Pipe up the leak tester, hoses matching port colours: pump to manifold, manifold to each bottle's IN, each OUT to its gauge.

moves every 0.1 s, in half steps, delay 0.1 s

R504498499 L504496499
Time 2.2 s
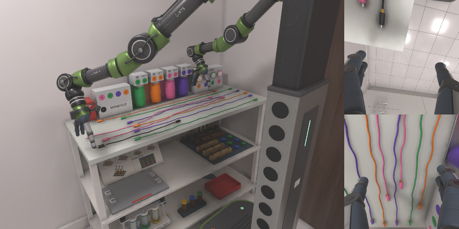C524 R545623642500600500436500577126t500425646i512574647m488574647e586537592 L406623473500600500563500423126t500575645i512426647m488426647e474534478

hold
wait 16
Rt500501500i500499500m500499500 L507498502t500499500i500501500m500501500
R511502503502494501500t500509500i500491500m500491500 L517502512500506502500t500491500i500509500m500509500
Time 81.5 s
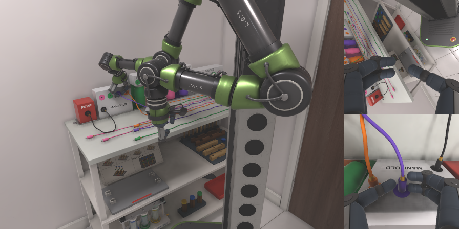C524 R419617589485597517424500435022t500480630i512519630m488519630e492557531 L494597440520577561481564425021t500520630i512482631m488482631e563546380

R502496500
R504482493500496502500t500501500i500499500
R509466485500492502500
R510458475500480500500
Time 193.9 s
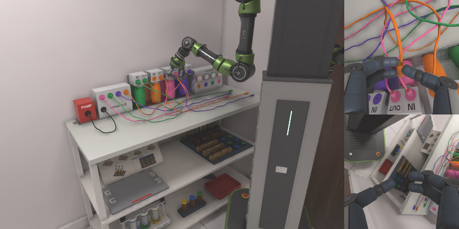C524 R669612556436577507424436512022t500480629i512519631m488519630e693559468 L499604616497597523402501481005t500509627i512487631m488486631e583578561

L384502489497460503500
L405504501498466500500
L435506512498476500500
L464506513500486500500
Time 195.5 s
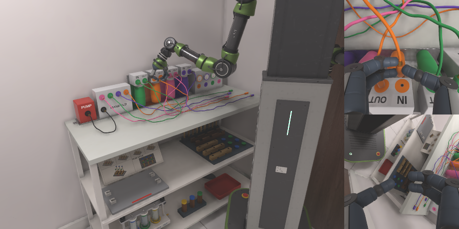C524 R669612556436577507424436512022t500480629i512519631m488519630e693559468 L477605616490598520410500455005t500509626i512487631m488486631e568576570

hold
hold
hold
L496500507500498500500
L487500515500496500500
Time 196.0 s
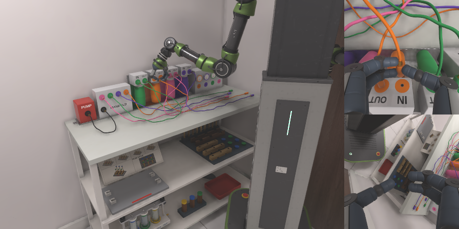C524 R669612556436577507424436512022t500480629i512519631m488519630e693559468 L477605616490598520410500455005t500509626i512487631m488486631e568576570

L483500523
L481498525500496500500
L487498522
L488498517
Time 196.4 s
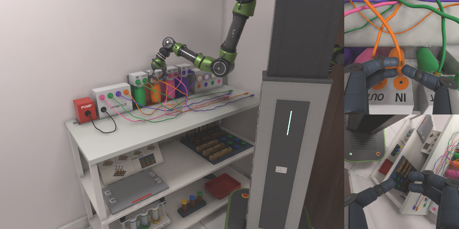C524 R669612556436577507424436512022t500480629i512519631m488519630e693559468 L474605620490598519412500453005t500509626i512487631m488486631e564574573

L491498515
L491498515
L490498517
L487498522
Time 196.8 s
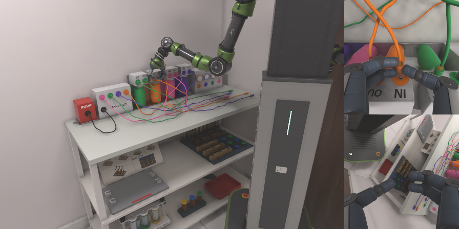C524 R669612556436577507424436512022t500480629i512519631m488519630e693559468 L472605623490598519412500453005t500509626i512487631m488486631e562574575

L480496530
L478498534
L479498532
hold
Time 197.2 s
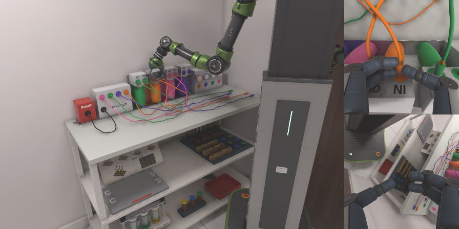C524 R670612555436577507424436512022t500480629i512519631m488519630e694559468 L470605625491598518412500453005t500508626i512486631m488486631e560572577

L493498512
L500498500
L505498495
L506498492
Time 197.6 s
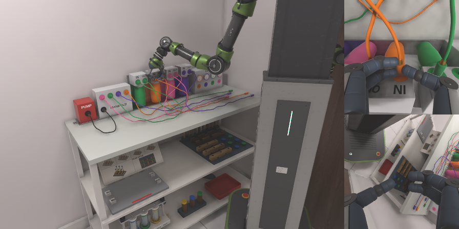C524 R669612555436577507424436512022t500480629i512519631m488519630e693559468 L470605624490598520412500453005t500509626i512487631m488486631e561573576

L507498494
hold
hold
hold
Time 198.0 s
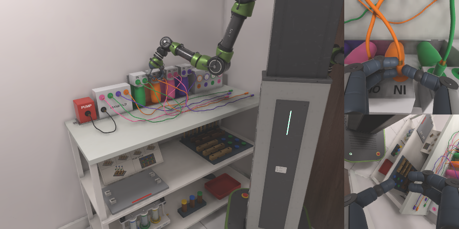C524 R669612556436577507424436512022t500480629i512519631m488519630e693559468 L470605624490598520412500453005t500509626i512487631m488486631e561573576

Lt500493495i500509494m500510494
Lt500503500i500501497m500502497
Lt500510503i500495499m500496499
Lt500511503i500494499m500494499
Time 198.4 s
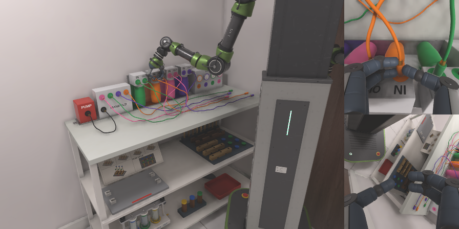C524 R669612556436577507424436512022t500480629i512519631m488519630e693559468 L471605624490598519412500453007t500510626i512487631m488487631e561573575

Lt500511503
Lt500505502i500497501
Lt500501501m500499501
L501496498t500499500
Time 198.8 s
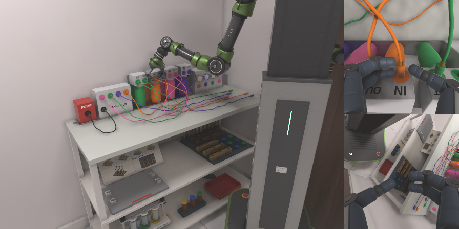C524 R669612556436577507424436512022t500480629i512519631m488519630e694559468 L471605624490598519412500453023t500521630i512481630m488481630e562573575

L509484496500502500500
L521470493500504500500
L546460495500510502500
L570458499500516502500
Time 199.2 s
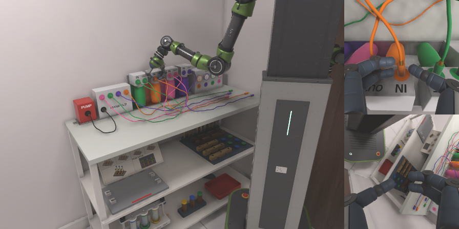C524 R669612556436577507424436512022t500480629i512519631m488519630e693559468 L473602623490598519411500454022t500520630i512481631m488481631e563574574

L597466509500524502500
L613476517500528502500
L624490525500534502500
L625500531500536502500
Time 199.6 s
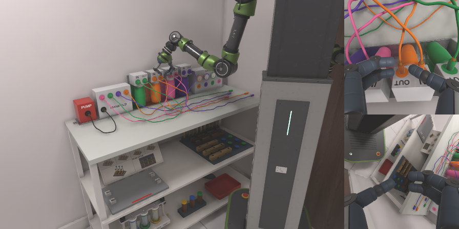C524 R669612556436577507424436512022t500480629i512519631m488519630e693559468 L490597625491597521405498467022t500520630i512481631m488481631e575577569

L624508535502538500500
L623514538502540500500
L621520538501540498500
L619524541501540498500
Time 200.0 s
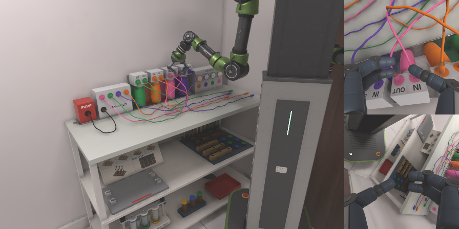C524 R669612556436577507424436512022t500480629i512519631m488519630e693559468 L512598632495597523401498490022t500520630i512481631m488481631e585578560

L618528543503540495500
L616532546503542495500
L614536546503542495500
L612538546503542495500
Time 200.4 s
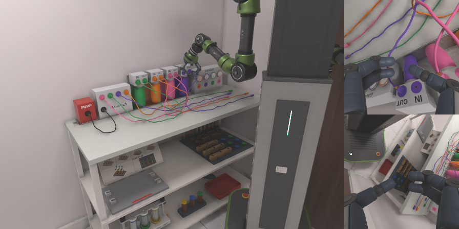C524 R669612556436577507424436512022t500480629i512519631m488519630e693559468 L532603639503597524401499515022t500520630i512481631m488481631e590578553

L610540547501540496500
L609540549501540496500
L609542549501540496500
L609544549501540496500
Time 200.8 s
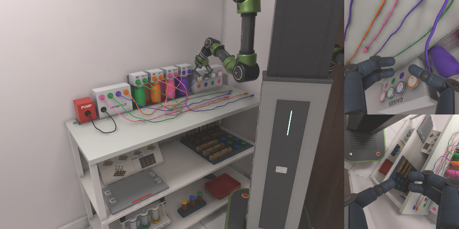C524 R669612556436577507424436512022t500480629i512519631m488519630e693559468 L552610648510597522408501539022t500520630i512481631m488481631e590578550

L609548549501538496500
L608548552501538496500
L607552550501538496500
L605554550501538496500
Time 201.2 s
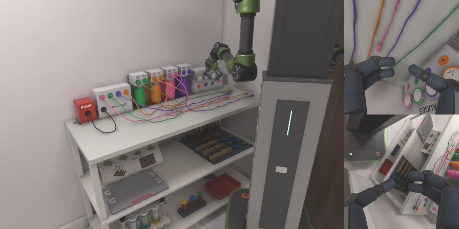C524 R669612556436577507424436512022t500480629i512519631m488519630e693559468 L572619657517597519420503560022t500520630i512481631m488481631e588578552

L605556548501536496500
L600558545501536498500
L588560540501536498500
L572560532501532498500
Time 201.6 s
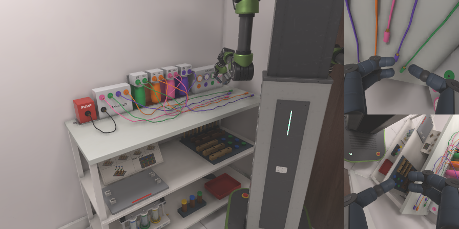C524 R669612556436577507424436512022t500480629i512519631m488519630e693559468 L590629665522596514435504576022t500520630i512481631m488481631e587578559

L548550521501526498500
L527538510501518498500
L509520504
L502508501502504500500
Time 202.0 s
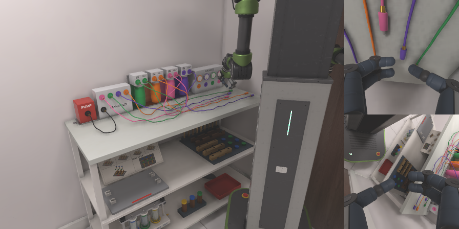C524 R669612556436577507424436512022t500480629i512519631m488519630e693559468 L599638669525596511448504585022t500520630i512481631m488481631e587578562

hold
hold
hold
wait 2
L497498497
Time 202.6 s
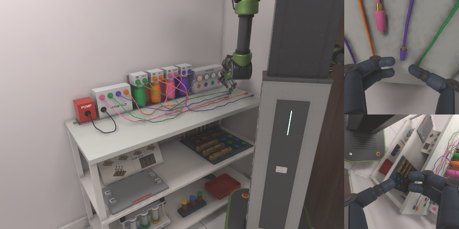C524 R669612556436577507424436512022t500480629i512519631m488519630e693559468 L599638669525596511449504586022t500520630i512481631m488481631e587578562

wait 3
L500500500
hold
L500502500
L500512500500498500500
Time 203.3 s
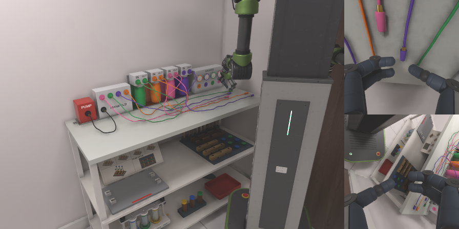C524 R669612556436577507424436512022t500480629i512519631m488519630e693559468 L599638669525596511449504586022t500520630i512481631m488481631e587578562

L498524499500496500500
L498534499500496500500
L498538499500496500500
L500534500
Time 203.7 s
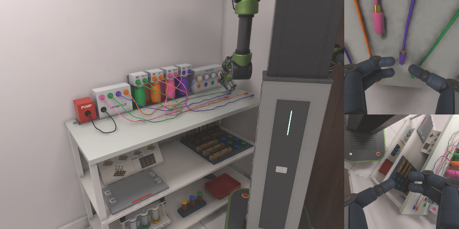C524 R669612556436577507424436512022t500480629i512519631m488519630e693559468 L598643669525596512447504585022t500520630i512481631m488481631e587578562

L500530500500498500500
L500522500
L500518498
L500510498
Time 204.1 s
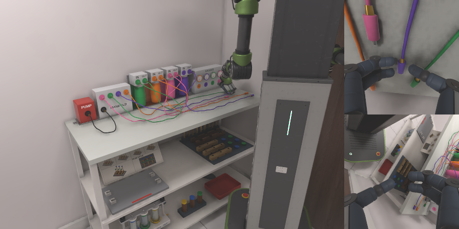C524 R669612556436577507424436512022t500480629i512519631m488519630e693559468 L598648669525596512446504584022t500520630i512481631m488481631e587578563

hold
Li500501500
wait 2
Lt500495500i500505500m500506499
hold
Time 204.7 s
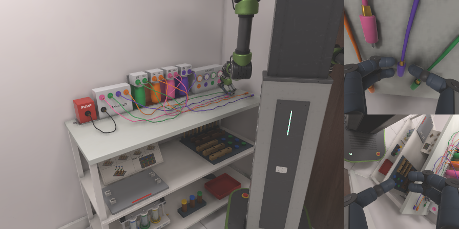C524 R669612556436577507424436512022t500480629i512519631m488519630e693559468 L598649669525596512446504584022t500520629i512481630m488481631e587578563

Lt500495500
Lt500495500i500504500m500505500
Lt500495500i500504500m500505500
Lt500501500i500504500m500500501
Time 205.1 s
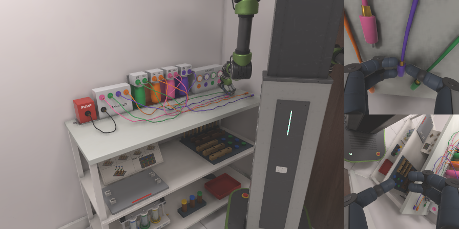C524 R669612556436577507424436512022t500480629i512519631m488519630e693559468 L598649669525596512446504584010t500514629i512487630m488487631e587578563

Lt500498499i500501500m500502499
Lt500491494i500505497m500507496
Lt500485490i500509495m500511493
Lt500484489i500511494m500513493
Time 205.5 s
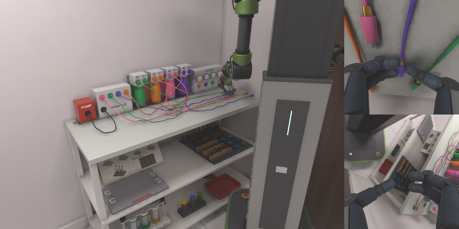C524 R669612556436577507424436512022t500480629i512519631m488519630e693559468 L598649669525596512446504584008t500512628i512488630m488488631e587578563

hold
Lt500487492
Lm500513492
hold
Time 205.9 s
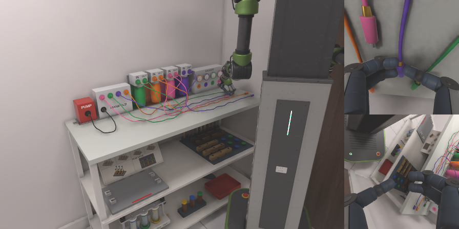C524 R669612556436577507424436512022t500480629i512519631m488519630e693559468 L598649669525596512446504584005t500510626i512488630m488488631e587578563

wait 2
L498490500500498500500
L496472501500496500500
L488448503502488500500
L474426504502476501500
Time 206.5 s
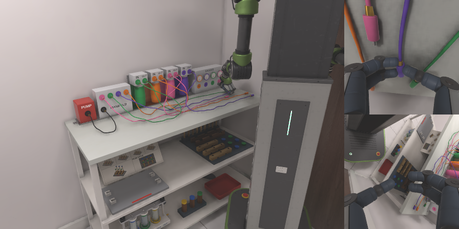C524 R669612556436577507424436512022t500480629i512519631m488519630e693559468 L598645669525596512444504583005t500510626i512487630m488488631e587578563

L460414504502466501500
L449414502500458502500
L440420498500454502500
L435426495499452504500
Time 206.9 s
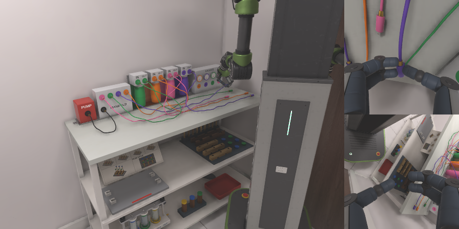C524 R669612556436577507424436512022t500480629i512519631m488519630e693559468 L589630670520596519426502567005t500510626i512487630m488487631e587578562

L429432489499452504500
L423434480499454502500
L414436470498454500500
L408436461496454501500
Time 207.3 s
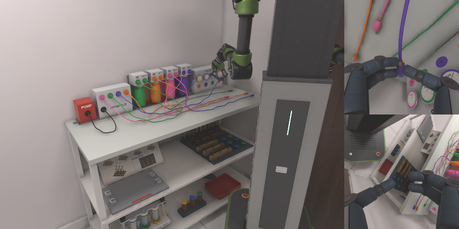C524 R669612556436577507424436512022t500480629i512519631m488519630e693559468 L576618667513596523410502543005t500510626i512487630m488487631e587578562

L404440452496452501500
L397444443497452503500
L394452438496452501500
L393458434496454501500
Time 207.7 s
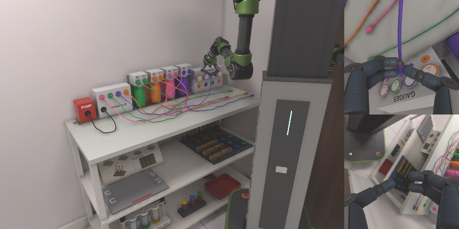C524 R669612556436577507424436512022t500480629i512519631m488519630e693559468 L558608658506597524401502515005t500510626i512487630m488487631e586578561

L396466437496454501500
L401476442497454503500
L408484455497452503500
L416492467497452503500
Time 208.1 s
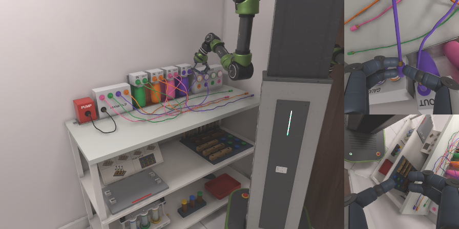C524 R669612556436577507424436512022t500480629i512519631m488519630e693559468 L540603648499597523401502487005t500510626i512487630m488487631e586578561

L426500483497454503500
L435506497497458503500
L451508510499466502500
L465508517498476500500
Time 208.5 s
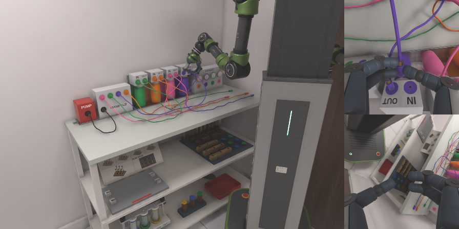C524 R669612556436577507424436512022t500480629i512519631m488519630e693559468 L528604646492598521408500462005t500510626i512487630m488487631e583578568

L481506515498484500500
L490502509
hold
hold
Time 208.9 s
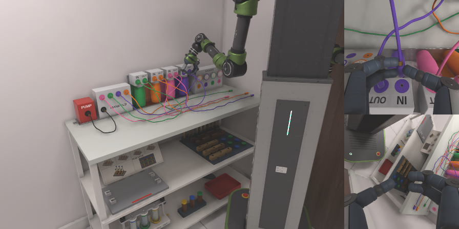C524 R669612556436577507424436512022t500480629i512519631m488519630e693559468 L525605649490598519411500455005t500510626i512487630m488487631e581577571

hold
hold
L496500507
L490500517
L485500522
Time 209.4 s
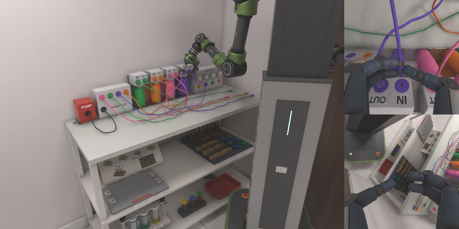C524 R669612556436577507424436512022t500480629i512519631m488519630e693559468 L524605650490598519411500455005t500510626i512487630m488487631e580577573

L483500523
L486500520
L488498517
L491498515
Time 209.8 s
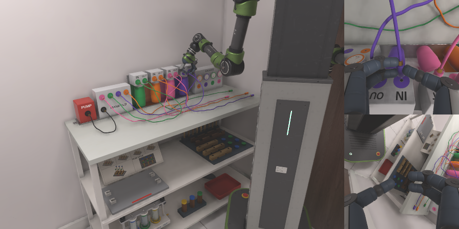C524 R669612556436577507424436512022t500480629i512519631m488519630e693559468 L522605654490598519411500455005t500510626i512487630m488487631e578576577

L489498515
L488498517
L484498520
L480498530
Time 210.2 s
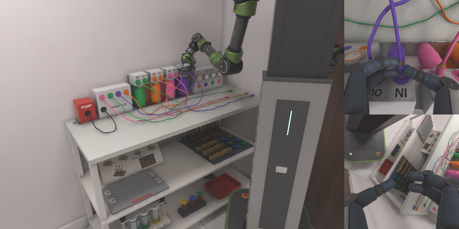C524 R669612555436577507424436512022t500480629i512519631m488519630e693559468 L520605656491598519411500455005t500510626i512487630m488487631e577575579

L476498535
L478500534
L483500525
L491498513
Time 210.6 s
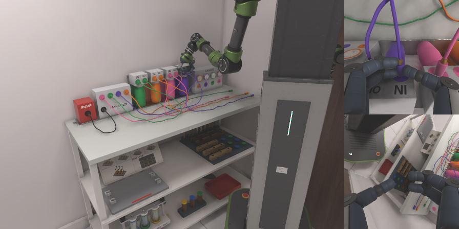C524 R670612555436577507424436512022t500480629i512519631m488519630e694559468 L519605657491598518411500455005t500509626i512487631m488487631e576575582

L500498502
L503498495
L506498492
hold
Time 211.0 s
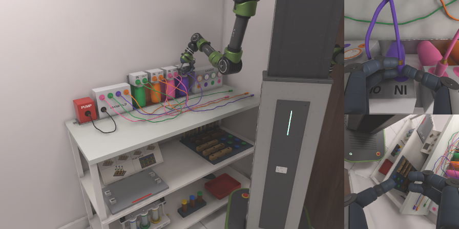C524 R669612556436577507424436512022t500480629i512519631m488519630e693559468 L519605657490598519411500455005t500509626i512487631m488487631e577575580

hold
Lt500491496i500510495m500511494
Lt500491495i500510494
Lt500489494i500511494m500513493
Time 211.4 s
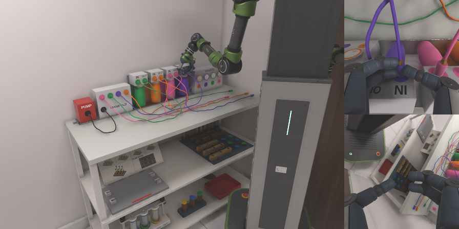C524 R669612556436577507424436512022t500480629i512519631m488519630e693559468 L519605657490598519411500455005t500510626i512487631m488487631e577575580

Lt500489493i500512493m500513492
Lt500493496i500508495m500509494
Lt500503501i500500498m500500498
Lt500509503i500495500m500495499
Lt500510503i500494499m500494499
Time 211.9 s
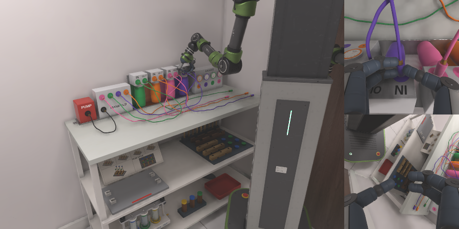C524 R669612556436577507424436512022t500480629i512519631m488519630e693559468 L520605657490598519411500455009t500512627i512486630m488487630e577575580

Lt500510503i500494500m500493500
Lt500505501i500497500m500497500
Lt500501501m500498501
L501498498t500499500m500498501
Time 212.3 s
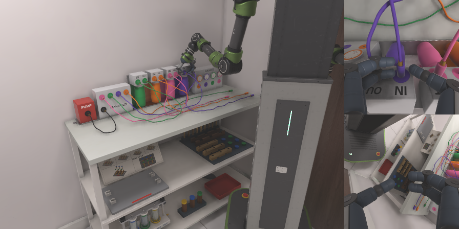C524 R669612556436577507424436512022t500480629i512519631m488519630e693559468 L520605656490598519411500455022t500521630i512481630m488482630e577575579

L507486494500502500500
L516470490500506500500
L528462487500516500500
L540464486500526500500m500501500
L551476490500536500500m500501500
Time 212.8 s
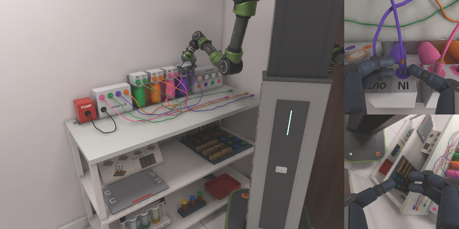C524 R669612556436577507424436512022t500480629i512519631m488519630e693559468 L523600655491598520408500460022t500520630i512481630m488480631e578576577

L558486494502540501500
L566500500502544500500
L569508506502544500500
L575518510502546500500
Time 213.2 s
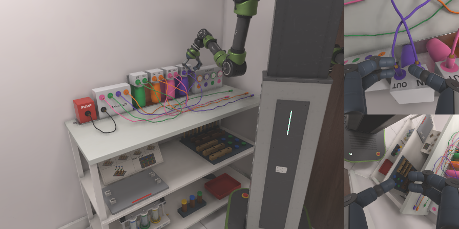C524 R669612556436577507424436512022t500480629i512519631m488519630e693559468 L533599655496598522401500484022t500520630i512481630m488481631e582578570

L578524514502544500500
L583530519503544497500
L588536522503544497500
L594540528503544497500
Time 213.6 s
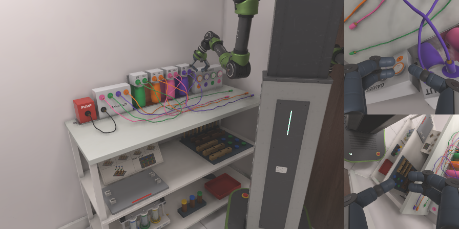C524 R669612556436577507424436512022t500480629i512519631m488519630e693559468 L547603658503597523401500511022t500520630i512481630m488481631e585578564

L598544531501544498500
L604548536501544496500
L605550540501544496500
L606552544503544495500
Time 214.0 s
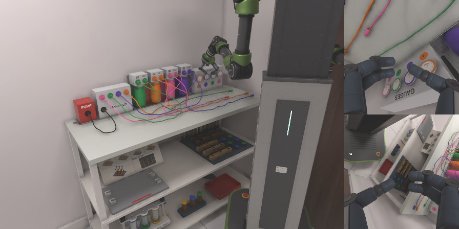C524 R669612556436577507424436512022t500480629i512519631m488519630e693559468 L565611664510597522407501538022t500520630i512481630m488481631e586578562

L605552548503544495500
L601552549501544496500
L596550548501544496500
L590548548501544498500
